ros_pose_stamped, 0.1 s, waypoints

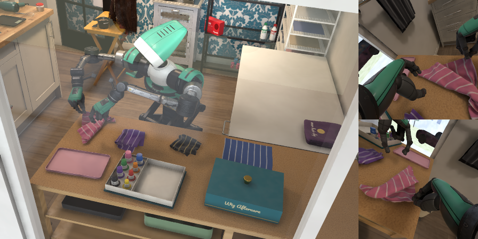R 569 -188 850, -4 29 -96, 88 46 10, 0, tips 15 42 125, 25 48 125, 4 47 126, -10 43 56, -22 42 51. L 607 -6 909, 3 -13 -99, -93 36 -7, 45, tips 15 -17 125, 24 -77 126, 6 -77 126, -10 -41 66, -21 -39 60. Base. Camera 1556 1143 1993, -67 -46 -59, -60 79 7
right_pose: {position: {x: 0.5686, y: -0.1877, z: 0.8503}, orientation: {x: -0.509, y: -0.849, z: -0.115, w: 0.090}}
right_gripper: {position: 0.0000}
right_thumb: {thumb_x: 0.0148, thumb_y: 0.0425, thumb_z: 0.1247}
right_index: {index_x: 0.0247, index_y: 0.0485, index_z: 0.1252}
right_middle: {middle_x: 0.0045, middle_y: 0.0468, middle_z: 0.1259}
right_ring: {ring_x: -0.0105, ring_y: 0.0430, ring_z: 0.0558}
right_little: {little_x: -0.0218, little_y: 0.0417, little_z: 0.0507}
left_pose: {position: {x: 0.6072, y: -0.0057, z: 0.9090}, orientation: {x: 0.561, y: -0.825, z: 0.063, w: 0.026}}
left_gripper: {position: 0.0449}
left_thumb: {thumb_x: 0.0150, thumb_y: -0.0168, thumb_z: 0.1247}
left_index: {index_x: 0.0237, index_y: -0.0768, index_z: 0.1256}
left_middle: {middle_x: 0.0065, middle_y: -0.0767, middle_z: 0.1257}
left_ring: {ring_x: -0.0099, ring_y: -0.0406, ring_z: 0.0656}
left_little: {little_x: -0.0211, little_y: -0.0389, little_z: 0.0597}
base: {forward: 0.0000, left: 0.0000, turn_left: 0.000}

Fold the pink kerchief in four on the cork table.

right_pose: {position: {x: 0.5685, y: -0.1871, z: 0.8505}, orientation: {x: -0.507, y: -0.848, z: -0.122, w: 0.091}}
right_thumb: {thumb_x: 0.0164, thumb_y: 0.0585, thumb_z: 0.1186}
right_index: {index_x: 0.0218, index_y: 0.0411, index_z: 0.1224}
right_middle: {middle_x: 0.0049, middle_y: 0.0392, middle_z: 0.1217}
right_ring: {ring_x: -0.0107, ring_y: 0.0433, ring_z: 0.0556}
right_little: {little_x: -0.0214, little_y: 0.0416, little_z: 0.0507}
left_pose: {position: {x: 0.6337, y: -0.0066, z: 0.9046}, orientation: {x: 0.499, y: -0.865, z: 0.050, w: 0.017}}
left_gripper: {position: 0.0450}
left_thumb: {thumb_x: 0.0149, thumb_y: -0.0163, thumb_z: 0.1243}
left_index: {index_x: 0.0237, index_y: -0.0769, index_z: 0.1256}
left_ring: {ring_x: -0.0099, ring_y: -0.0409, ring_z: 0.0648}
left_little: {little_x: -0.0208, little_y: -0.0389, little_z: 0.0597}
base: {forward: -0.0004, left: -0.0002, turn_left: 0.001}
